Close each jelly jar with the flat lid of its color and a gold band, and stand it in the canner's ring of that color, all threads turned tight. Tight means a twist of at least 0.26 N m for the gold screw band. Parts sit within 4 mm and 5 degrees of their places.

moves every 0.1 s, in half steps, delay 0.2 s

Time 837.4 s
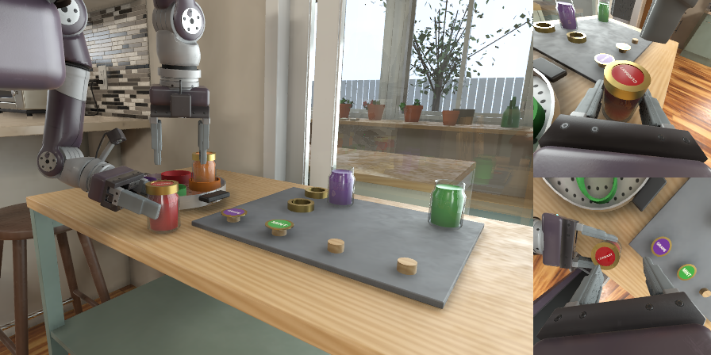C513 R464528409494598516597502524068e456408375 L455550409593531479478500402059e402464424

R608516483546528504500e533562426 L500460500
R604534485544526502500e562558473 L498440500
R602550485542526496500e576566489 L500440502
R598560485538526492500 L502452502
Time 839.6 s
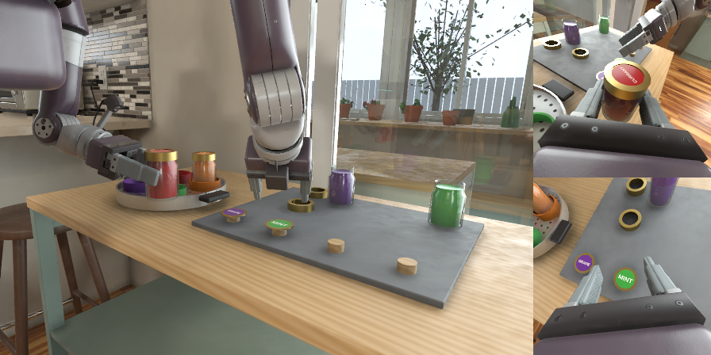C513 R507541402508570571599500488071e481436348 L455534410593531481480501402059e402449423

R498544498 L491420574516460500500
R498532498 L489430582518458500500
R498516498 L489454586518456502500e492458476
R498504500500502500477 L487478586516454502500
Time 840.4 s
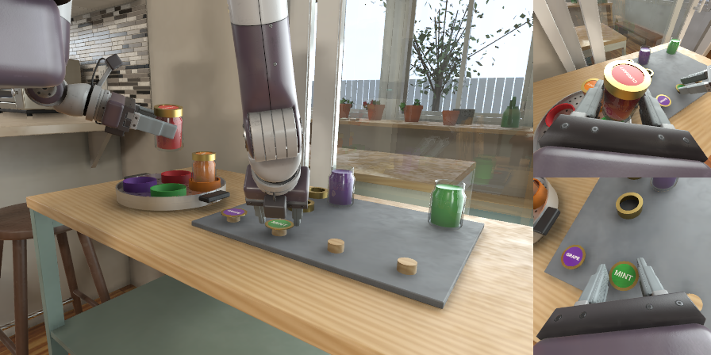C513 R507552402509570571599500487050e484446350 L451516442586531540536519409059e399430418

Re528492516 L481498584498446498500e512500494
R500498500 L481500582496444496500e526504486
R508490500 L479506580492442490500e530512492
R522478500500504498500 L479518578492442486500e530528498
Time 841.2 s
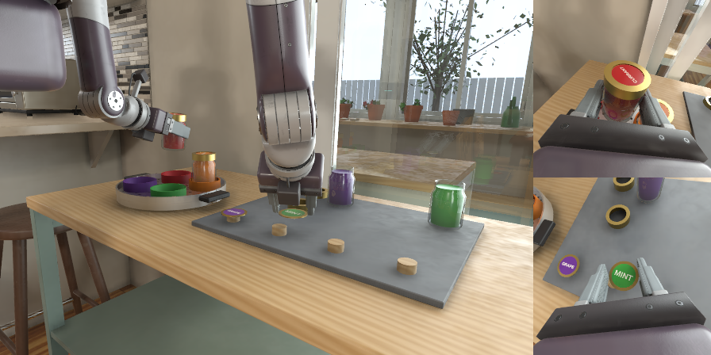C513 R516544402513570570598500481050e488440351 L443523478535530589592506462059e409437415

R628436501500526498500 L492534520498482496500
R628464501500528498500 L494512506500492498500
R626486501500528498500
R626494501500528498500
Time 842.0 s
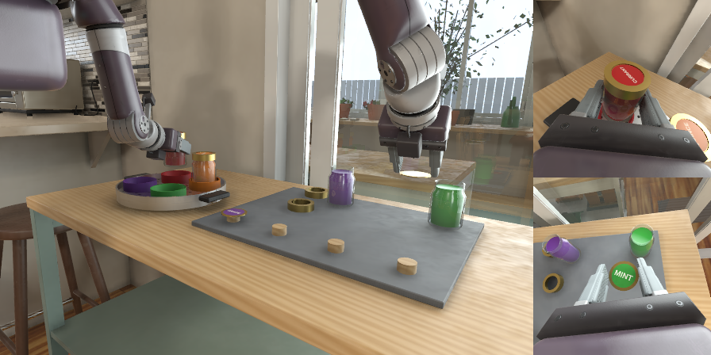C513 R569528403538570560584500446050e503435350 L441533485517531593598500482059e414450417

R524496500
hold
R498498500
hold
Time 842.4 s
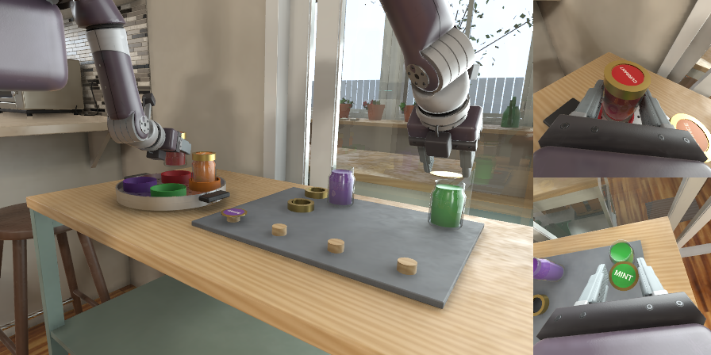C513 R580528403543570557580500440050e508439352 L441533486517531593598500482059e414450417

hold
hold
R500498504 L496502502
R506500514 L496506504
R520506534e506508508 L496516504e492524498
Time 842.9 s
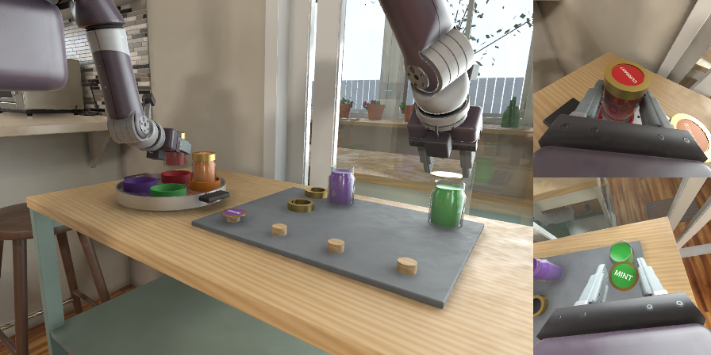C513 R580528403543570557580500439050e508439352 L441533486517531593598500482059e414450417

R532508548 L496526502
R532510548 L498532498
R526510540 L498532498
R514512524 L496530496
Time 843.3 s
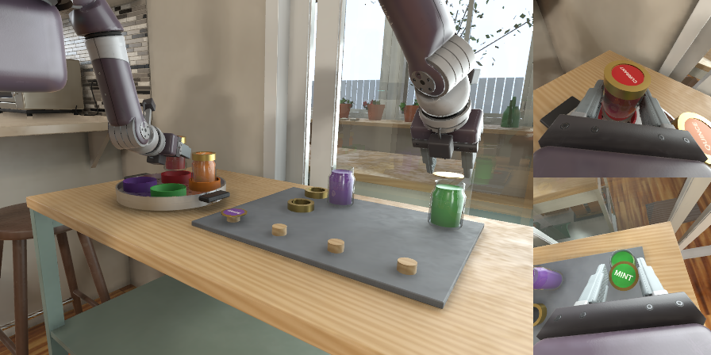C513 R584530409543570557580500440050e511444356 L441537487517531594598500482059e413455417

R502512508 L496524496
R498508500 L498514498
R498502500502500498527 L498506500500500500517
R498500500
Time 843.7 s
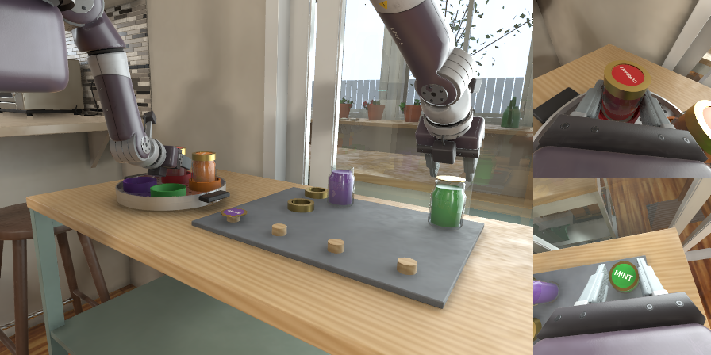C513 R588533415543570557580500440050e513450359 L441544486517531594598500482059e413461417

R498500500500500500500
R496498500
hold
hold
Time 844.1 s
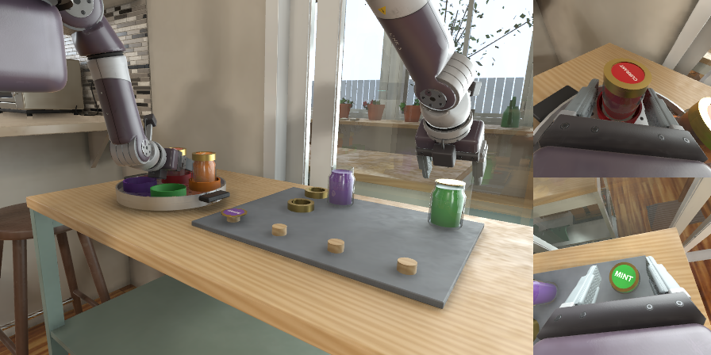C513 R588534415543570557580500440077e513452359 L441545487517531594598500482076e413463417

R496498498
R496506498
R496518498 L498498498
R496540498 L496496492
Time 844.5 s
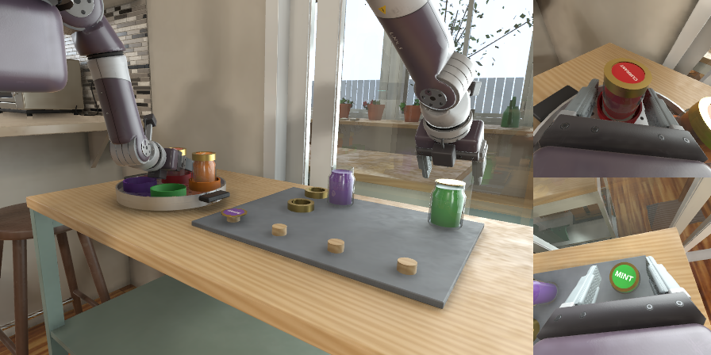C513 R588534415543570557580500440077e513452359 L441545486517531594598500482076e413463417

R498554498 L494492482
R498552498 L492482462e500480476
R498538498 L488474444500504502500e490472462
R498518498 L485474436498514506500e472466458
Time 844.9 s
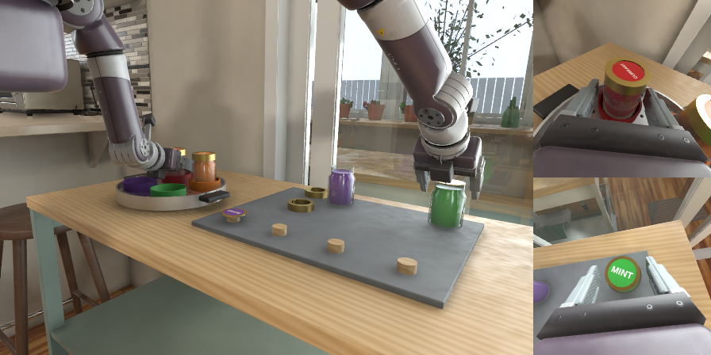C513 R588542415543570557580500440077e513460359 L441544485517531593598500482076e413462416

R496504498500500498460 L483480432494530510500
R496498500500500498460e500506500 L481488430492550518500e446454484
R496498500500500500460 L481494426490566526500
R496498500500500500490 L481496420490574526500
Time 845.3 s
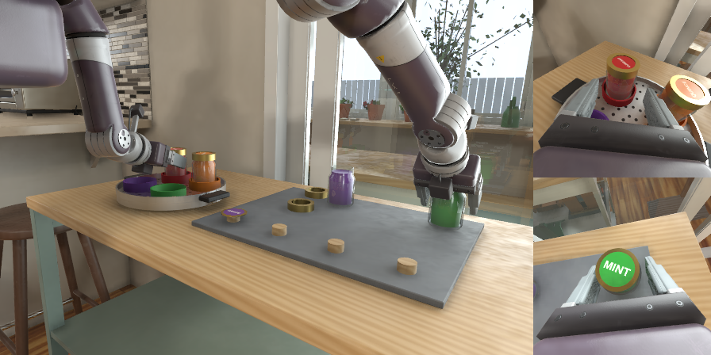C513 R589548415543570557580500440059e512466358 L438539470530535589594505466076e405451408

R496498500500502500490 L479498416490576524503
R496498498500502500490 L479500414490574520500
R496496498 L477500412488572518500
R496486498 L473502412486570516500
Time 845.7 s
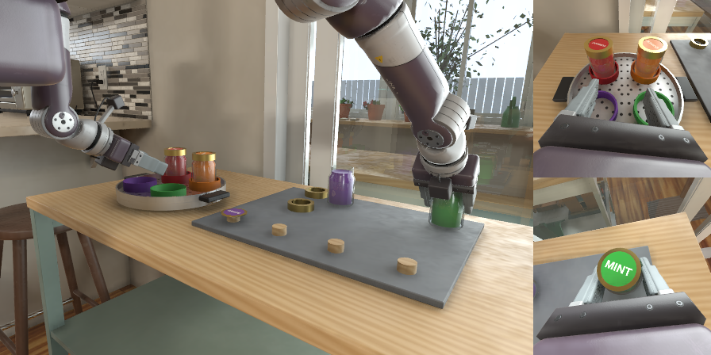C513 R588548415544570557580500439059e512466359 L434539455559547566567517428079e395444411

R496470500 L471502412484566516500
R498448500 L467502412482560516500
R496436498 L465500414480556516500
R498450498 L465502420480550516500
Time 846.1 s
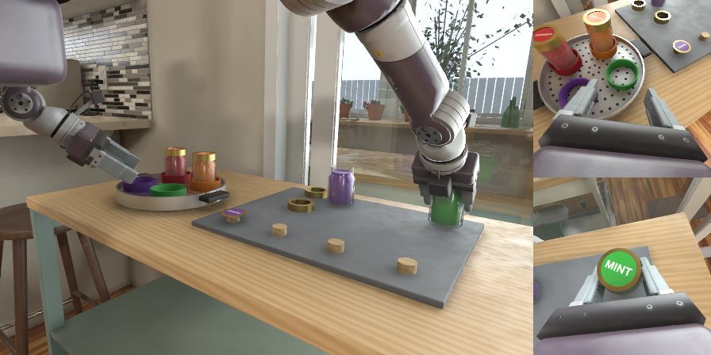C513 R588546415544570557579500439059e513463359 L429540437575561527522515404079e383436418

R498474500 L467502430482544516500
L478500452488530512500
L488500474494518508500
R498494498 L492500488
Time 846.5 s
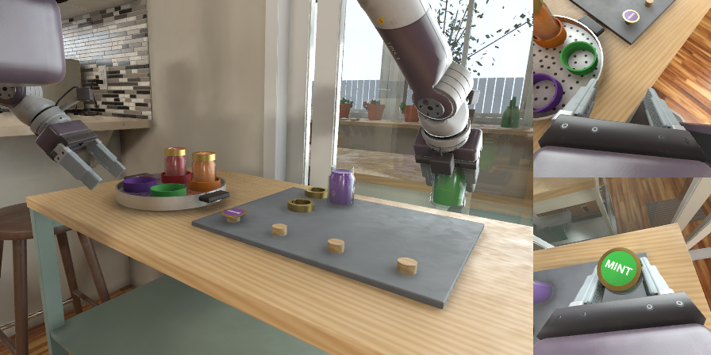C513 R588537415543570557579500439059e513455359 L423540421570571492486503401079e380431423

hold
Le520500544
hold
hold
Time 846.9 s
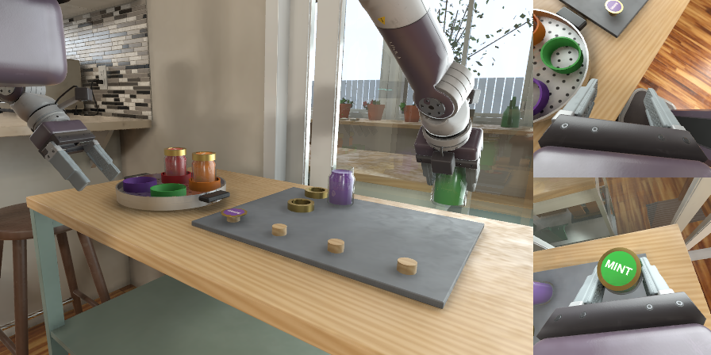C513 R588537415543570557579500439059e513454359 L421540417566573485478500402079e381430424

hold
hold
R496494498
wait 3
R486494500500496500500
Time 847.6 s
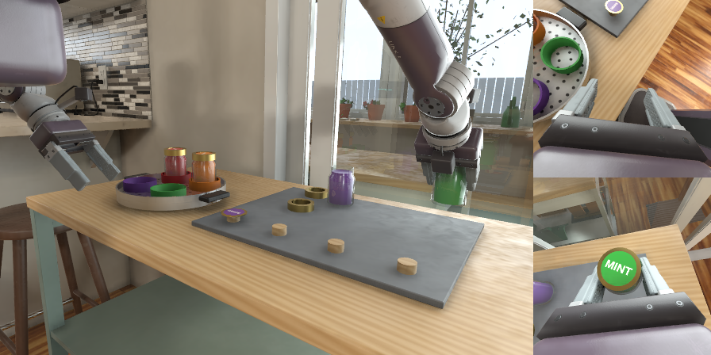C513 R588537415544570557579500439059e513454359 L421540417567573485478500402079e381430424

R472494498500492500500
R438496499500484500500
R404496499500476500500
R380496499500468500500
R370496499500464502500
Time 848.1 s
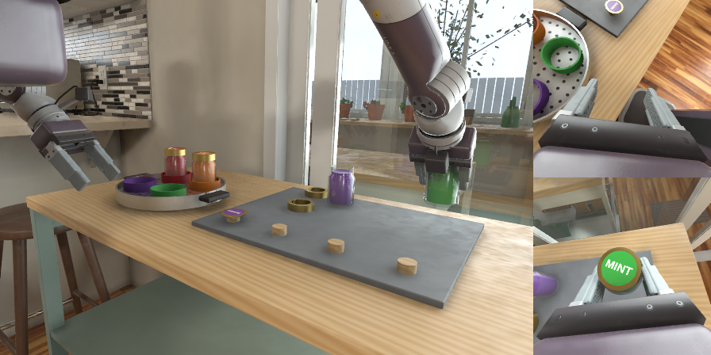C513 R583537415540570559583500444059e512451358 L421540417566573485478500402079e381430424

R364498499500464502500
R364498499500464502500
R364498499500462502500
R364496497500462502500
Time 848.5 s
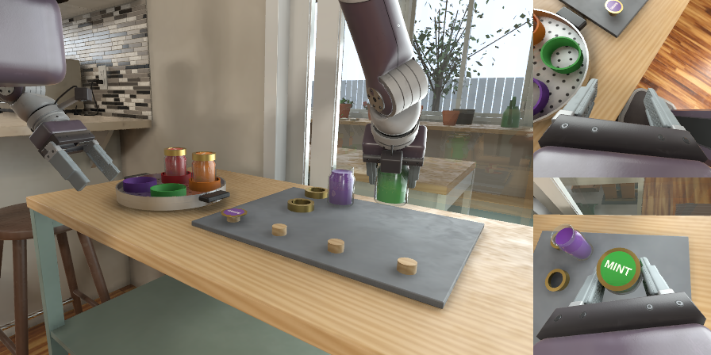C513 R557537415525570567594499465059e505441357 L421540417567573485478500402079e381430424

R364496497500462502500
R364498497502462502500
R364498497502462502500
R366498495500462502500
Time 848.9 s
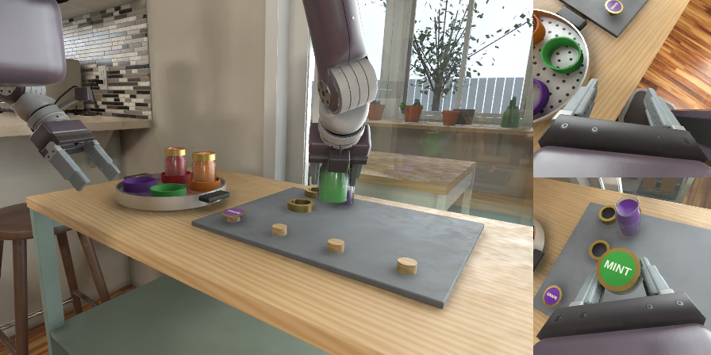C513 R529537415507570571600499491059e497435358 L421540417567573485478500402079e381430424

R366496493500462502500
R364498493500462502500
R364498493500462502500
R366498493500464500500
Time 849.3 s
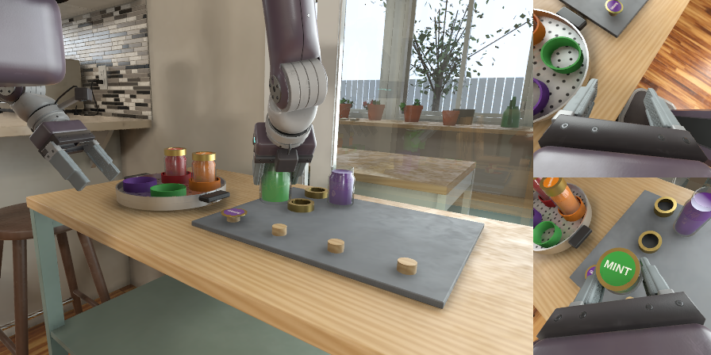C513 R501537414488570570598499518059e490431360 L421540417567573485478500402079e381430424

R368506491500464502500
R370518491500462502500
R380538491502466502500
R396554491500470502500
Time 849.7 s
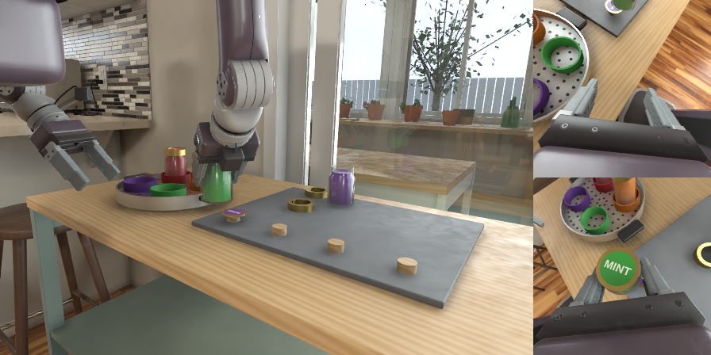C513 R473538414470571564591499542059e480430365 L421540417567573485478500402079e381430424

R430552491500480502500
R464538494500490500500
R486522494
R496508496
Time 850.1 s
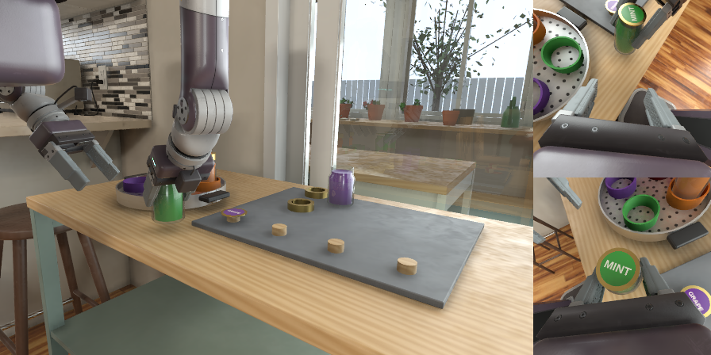C513 R451549413457570557579500561059e472441373 L421540418567573485478500402079e381430424

R500500498
hold
hold
R500500498
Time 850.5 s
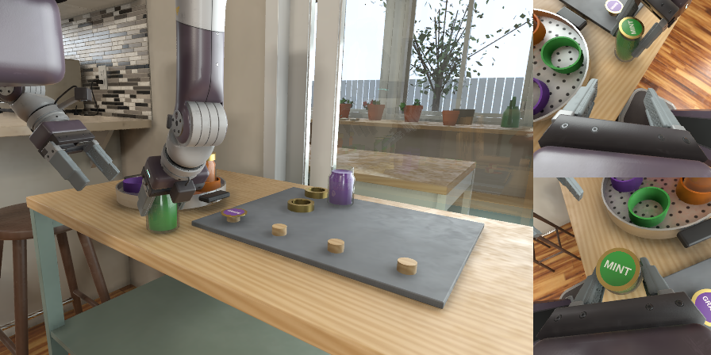C513 R450551413456570556579500561059e472442373 L421540417567573485478500402079e381430424

R498504498500500500515
hold
hold
hold
R500498498
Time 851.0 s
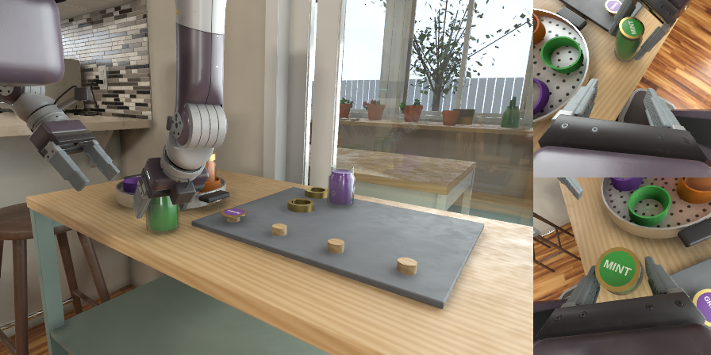C513 R450552413456570556579500561074e472443373 L421540417567573485478500402079e381430424

R500490498
R500478498
R500450498
R500422500500498498500
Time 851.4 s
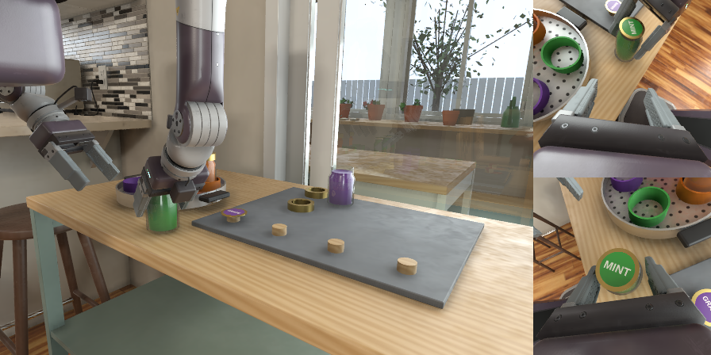C513 R450550413456570556579500561074e472442373 L421540417567573485478500402079e381430424

R510408506504492490500
R526414510508482478500 L500498498
R552440520510464460500 L504500498500500498500
R574468527512446444500 L508502496500500494500
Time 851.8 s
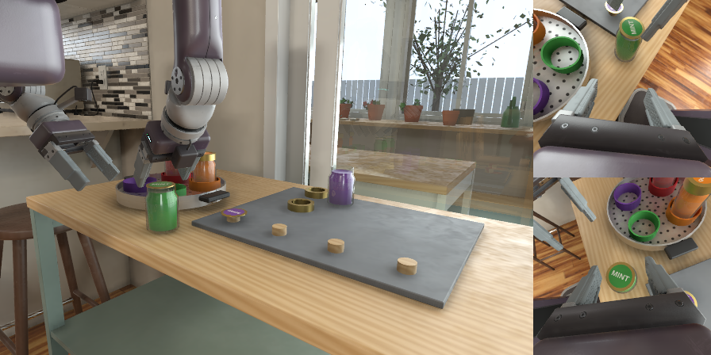C513 R452534413458572556577494564074e470428370 L421540417567573485478500402079e381430424

R588488533511434434500 L520508494496500484500e508534524
R592498535509430432500 L532514490494500474500
R594502535503426436500 L540520490494500468500e512576534
R594502533499422440500 L542520488494498464500
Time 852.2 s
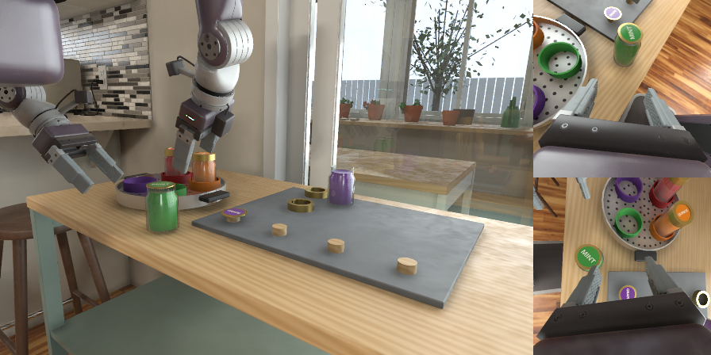C513 R468528419470583548536464586074e469418368 L424542416572567483478500403079e382433426

R594502533496420446500 L542520488492498462500
R592500533492418450500 L540518486492498462500
R592500533488414456500 L532516488494500468500
R592504533484412460500 L524512490496500476500
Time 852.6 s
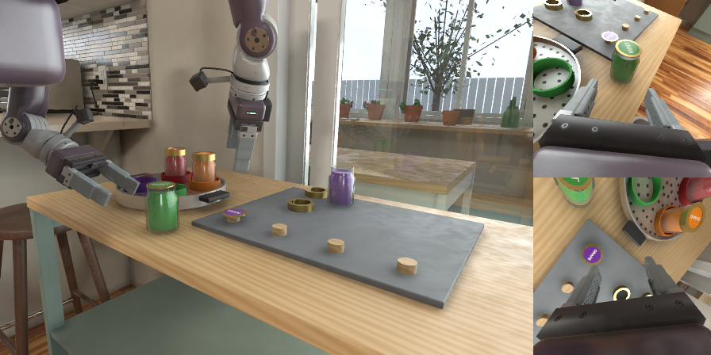C513 R488529426484593533468463588074e474418374 L433546414587545480478500403079e384450431

R592522531482412466500 L514506494498500486500
R590540529480412472500 L506502496498498494500
R580562525478420480500 L500500498500498498500
R568572521480432486500 L500498498
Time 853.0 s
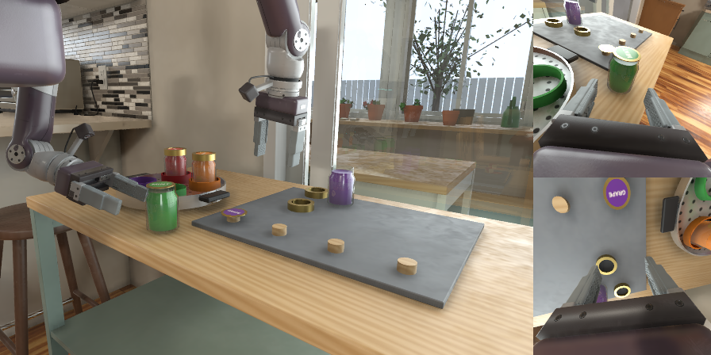C513 R508532433495599515415488551074e481425383 L438549413592532479477500403079e386462430

R544560512486454492500
R520536504494478496500
R504516500498492496500
R500504498
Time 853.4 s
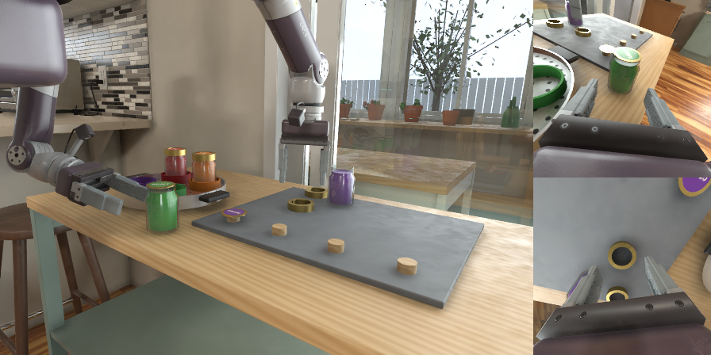C513 R520545437499600500401499512074e486448389 L438549413593531479478500402079e386463430

hold
hold
hold
hold
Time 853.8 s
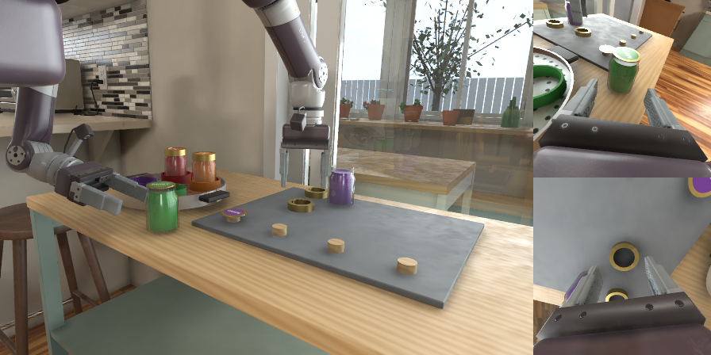C513 R521546437501600500400501510074e486451390 L438549413593531479478500402079e386463430

hold
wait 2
R498506496 L502500498
R498516496 L510500496
R496534496 L528500492
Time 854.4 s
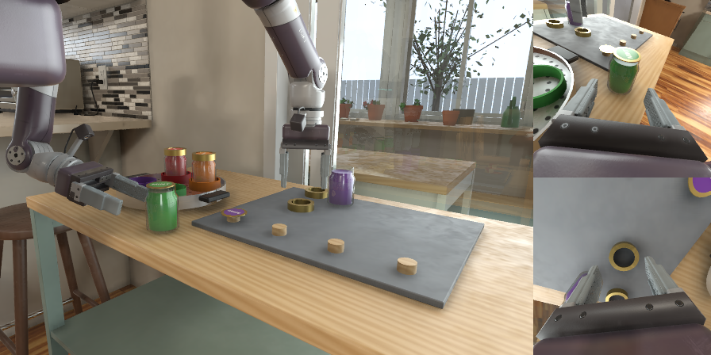C513 R521546437501600500401501510074e486451390 L438549413593531479478500402079e386463430

R494544496 L544502490
R494540494 L554504488
R496526496 L554504488
R498512496 L544502490
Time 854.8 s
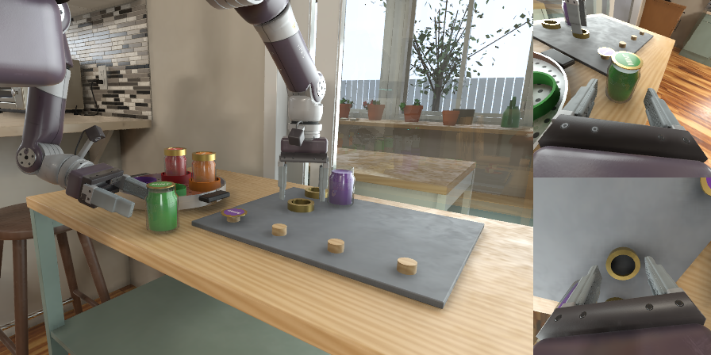C513 R520554436500600499401500510074e486457390 L445550411593531479478500402079e392463428

R498502498502500500460 L530500492
R498498498500500500460 L516498496
R498496498500500500460 L504498498
R498498498500500500490
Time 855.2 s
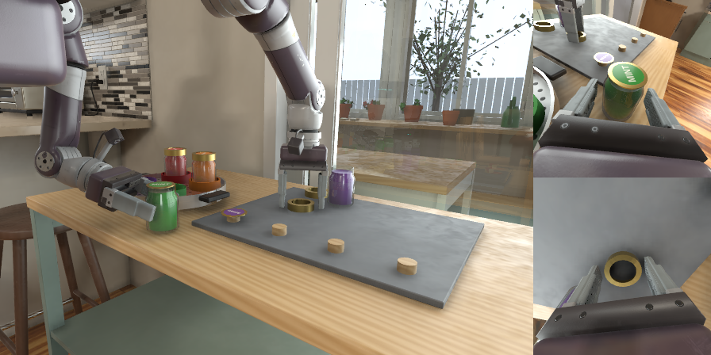C513 R520557436500600500401500510058e486460390 L454550409593531479478500402079e400464423

R498498498500500500490 L498498500500500500460
R498498498500500500490 L498498500500500500460
L498498498500500500460
L498498498500500500490
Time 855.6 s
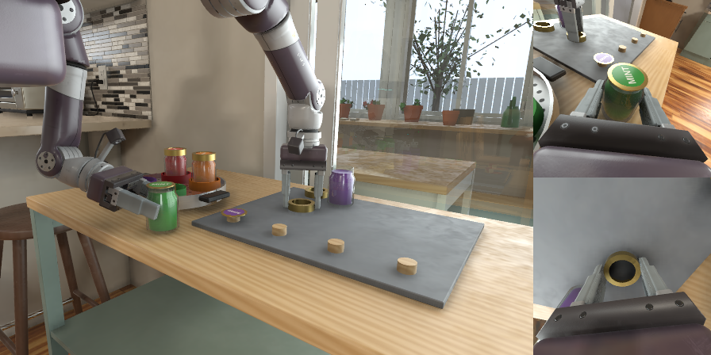C513 R520557436500600500401500510057e486460390 L455550409593531479478500402059e401464422

L498498498500500500490
L498498498500500500490
R498496498500498500500
R494490498500494500500
R484476494500484500500
R462446484500456500500
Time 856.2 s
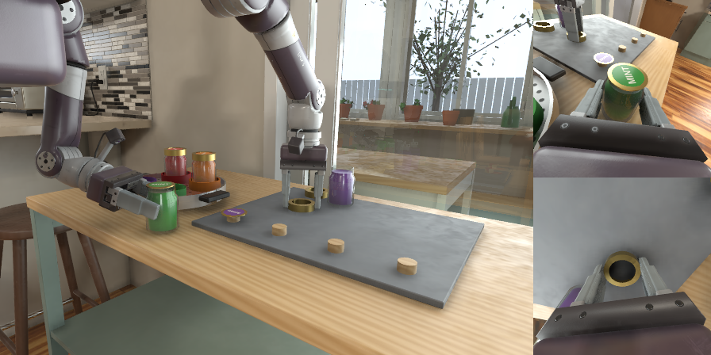C513 R519557436500600500400500508057e486459390 L454550409593531479478500402059e401464422

R440418475500430500500
R424400469500410500500
R414398465498396502500 L498498500
R412416463496390502500
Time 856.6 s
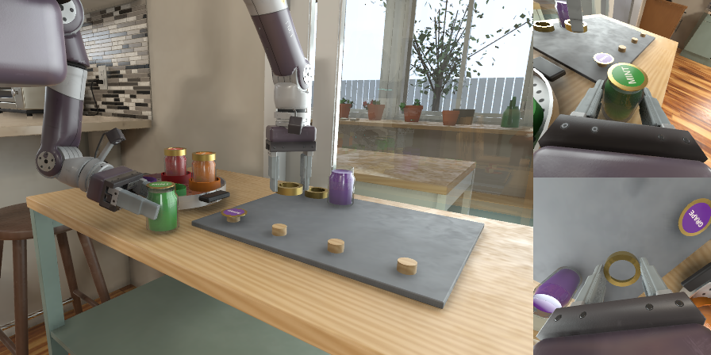C513 R511545433501600501404501472057e483443389 L455550409593531479478500402059e401464422

R410442463498390502500
R410470463498392502500
R412490463498392502500
R412498463498390502500
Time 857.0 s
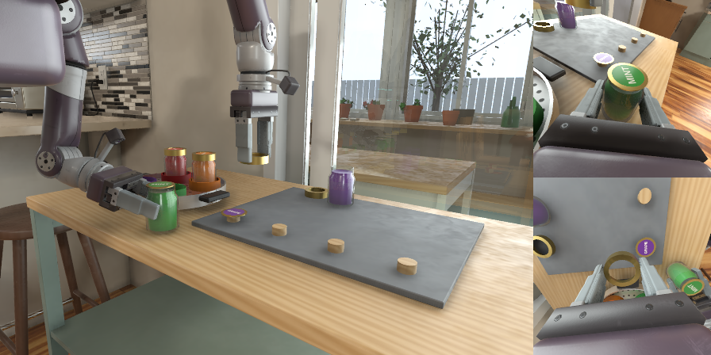C513 R490529425501600501462501407057e470418384 L454550409593531479478500402059e401464422

R412498465500390500500
R410498465500390500500
R412500463498392502500
R414504465498394502500
